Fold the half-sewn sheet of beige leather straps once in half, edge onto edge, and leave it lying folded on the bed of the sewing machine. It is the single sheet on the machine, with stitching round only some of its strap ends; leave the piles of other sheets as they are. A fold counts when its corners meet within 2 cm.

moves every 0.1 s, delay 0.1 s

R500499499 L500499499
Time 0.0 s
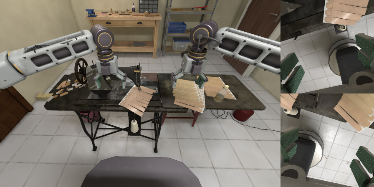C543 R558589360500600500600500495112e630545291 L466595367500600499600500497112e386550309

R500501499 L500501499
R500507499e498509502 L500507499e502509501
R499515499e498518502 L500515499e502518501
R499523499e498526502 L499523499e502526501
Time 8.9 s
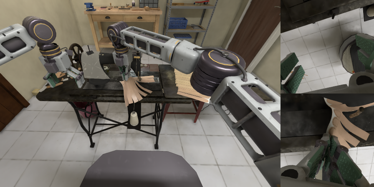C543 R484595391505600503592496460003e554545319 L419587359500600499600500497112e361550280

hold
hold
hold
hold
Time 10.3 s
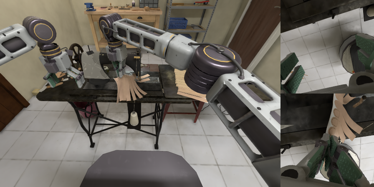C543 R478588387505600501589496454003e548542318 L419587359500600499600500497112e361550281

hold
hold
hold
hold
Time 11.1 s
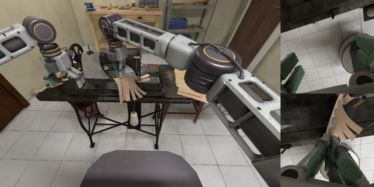C543 R478588387505600501589496454003e548542318 L419587359500600499600500497112e361550281

R482491477500495497500
R482492474499495498500
R484492473498495498500
R488491473497494499500
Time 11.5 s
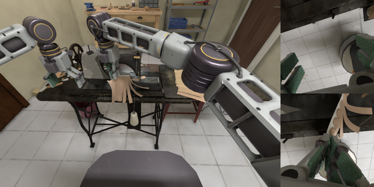C543 R471586379508600502591493460003e546540317 L419587359500600499600500497112e361550281

R491491472496492498500
R495491474495491498500
R497494483496494498500
hold
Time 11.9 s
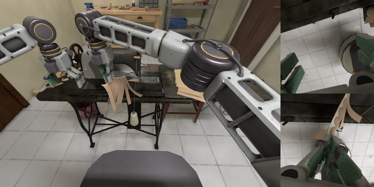C543 R466582368511599497595488472003e545538316 L419587359500600499600500497112e361550281

hold
hold
hold
hold
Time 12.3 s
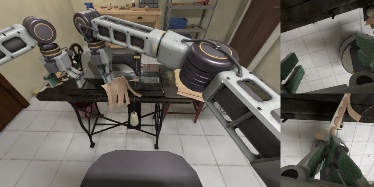C543 R466582368512599496595487472003e544538316 L419587359500600499600500497112e361550281

hold
hold
hold
hold
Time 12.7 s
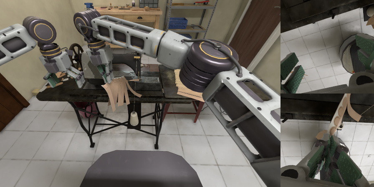C543 R466582368512599496595487472003e544538316 L419587359500600499600500497112e361550281

hold
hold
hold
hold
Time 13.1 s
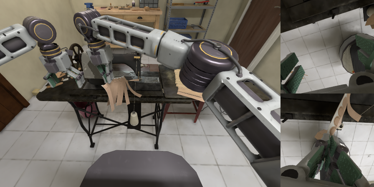C543 R466582368512599496595487472003e544538316 L419587359500600499600500497112e361550281

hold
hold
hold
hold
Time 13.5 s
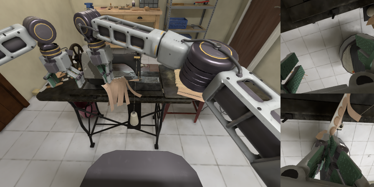C543 R466582368512599496595487472003e544538316 L419587359500600499600500497112e361550281

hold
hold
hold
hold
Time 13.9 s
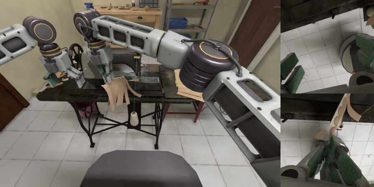C543 R466582368512599496595487472003e544538316 L419587359500600499600500497112e361550281

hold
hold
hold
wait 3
R502496496
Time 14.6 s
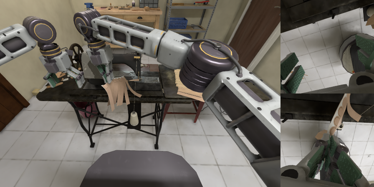C543 R466582368512599496595487472003e544538316 L419587359500600499600500497112e361550281

R507484487503497497500e506488499
R513472477505494494500e514471496
R523468475506492493500e520462495
R532471480505493492500e524459491
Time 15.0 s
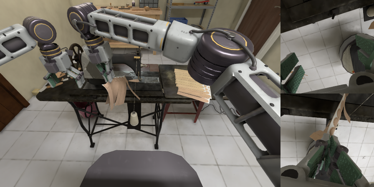C543 R469576361517598502596484477003e548533315 L419587359500600499600500497112e361550280

R541479489503494492500e527464490
R545485495501495493500e530474492
R548489498500495494500e532478492
R548491498499496495500e533481491
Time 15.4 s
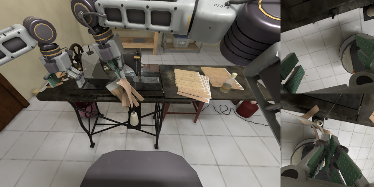C543 R486568357527596509595475484003e561517312 L419587359500600499600500497112e361550281

R548493498499496496500
R548495499499496496500
R548496500499496497500
R548497500499497497500
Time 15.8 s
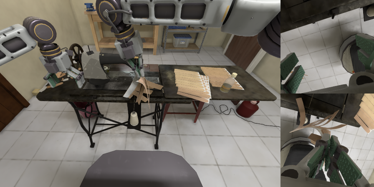C543 R506566357532594510595469491003e577511308 L419587359500600499600500497112e361550281

R547498502499497497500
R547498504499497497500e532501491
R546498508499496498500e530501490
R544497513499496498500
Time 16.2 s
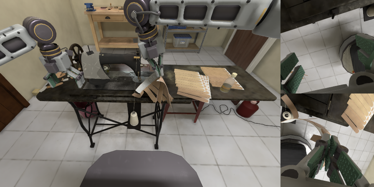C543 R525566358534593510594466496003e592512304 L419587359500600499600500497112e361550281

R541497520498497498500
R536498526498498498500
R531498532497498498500
R525498537497498498500
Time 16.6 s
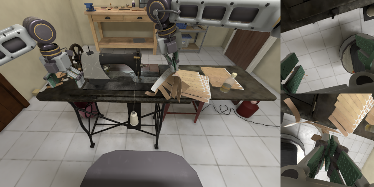C543 R541565367536593509593464501003e601514302 L419587359500600499600500497112e360550281

R519499541496498498500
R513500542497498499500
R508500541497498499500
R505501539497498499500
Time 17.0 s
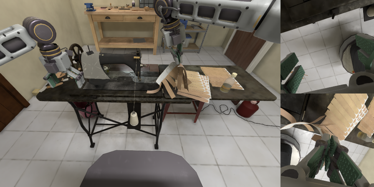C543 R549565385537593504593463505003e596517306 L419587359500600499600500497112e361550280

R502501527
R501499511
R500498501
hold
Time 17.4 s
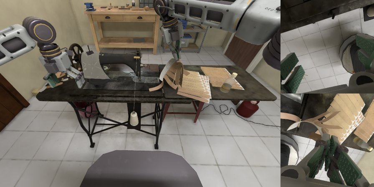C543 R550566394537593502592462508003e587521310 L419587359500600499600500497112e361550280

hold
hold
hold
hold
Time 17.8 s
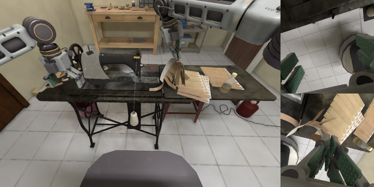C543 R550566394538593503592462508003e587520310 L419587359500600499600500497112e361550280

hold
hold
hold
hold
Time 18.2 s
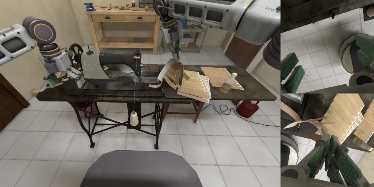C543 R550566394538593503592462508003e587520311 L419587359500600499600500497112e361550280

hold
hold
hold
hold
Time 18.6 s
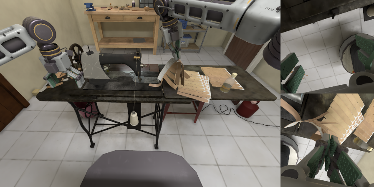C543 R550566394537593503592462508003e587520310 L419587359500600499600500497112e361550280

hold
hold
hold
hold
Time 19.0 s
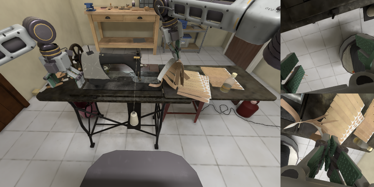C543 R550566394537593503592462508003e587520310 L419587359500600499600500497112e361550280

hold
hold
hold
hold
